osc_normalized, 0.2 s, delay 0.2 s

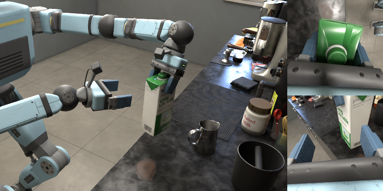R 703 -14 1147, 57 82 -8, 82 -57 0, 94. L 809 53 1178, -10 -41 -91, -97 25 0, 59. Camera 1108 -695 1595, -37 78 -49, 88 47 8

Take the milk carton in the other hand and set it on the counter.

[0.025, 0.035, 0.000, 0.000, 0.000, 0.000, -1.00, -0.071, 0.072, 0.011, 0.000, 0.002, -0.190, -0.15]
